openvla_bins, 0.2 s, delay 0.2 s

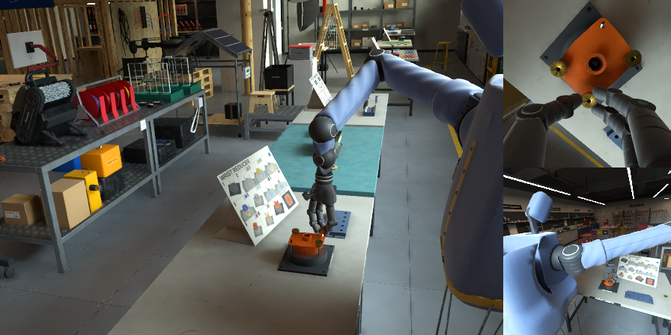R 251 215 1633, 3 94 33, -43 -29 85, 14, tips 0 -19 176, 15 18 177, -15 18 178. Base. Camera 871, -5 -94 -33

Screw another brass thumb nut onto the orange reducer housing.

128 130 129 128 128 128 1 128 128 128 128 128 128 128 128 128 128 128 128
